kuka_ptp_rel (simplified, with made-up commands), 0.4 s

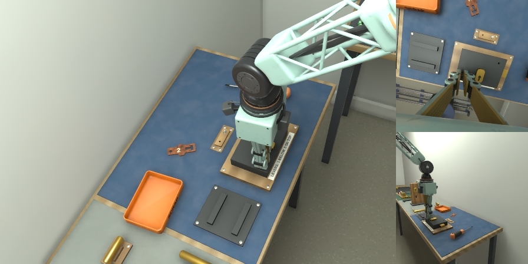R joints 10 49 87 0 44 164, 891 -159 68, 0 0 -100, 9 -100 0, 8. Torso joints 146. Camera 683 345 990, 35 -46 -82, -88 -45 -13

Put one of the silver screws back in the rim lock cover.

PTP_REL {A1 0.02, A2 -0.06, A3 0.02, A4 -0.02, A5 0.03, A6 -0.01}
GRIP(21.6)
